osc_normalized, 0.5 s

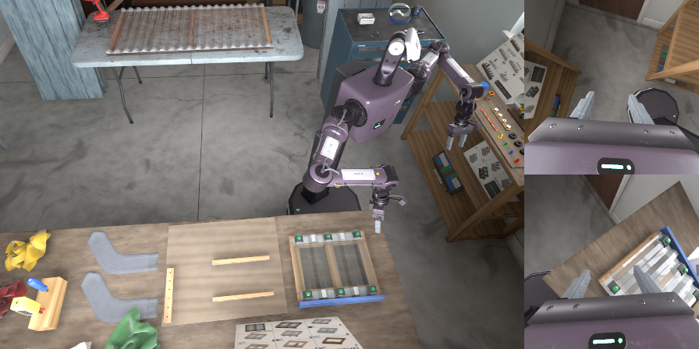R 438 -237 165, 43 -9 -90, 43 -86 29, 80. L 355 388 203, 35 -12 -93, -34 -94 -1, 62. Base. Camera 635 -1026 1404, -47 34 -82, 57 82 2

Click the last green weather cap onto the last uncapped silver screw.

[0.035, 0.052, 0.045, -0.020, -0.087, 0.000, -0.46, -0.001, 0.003, -0.001, 0.000, 0.000, 0.000, -0.13, 0.000, 0.000, 0.000]
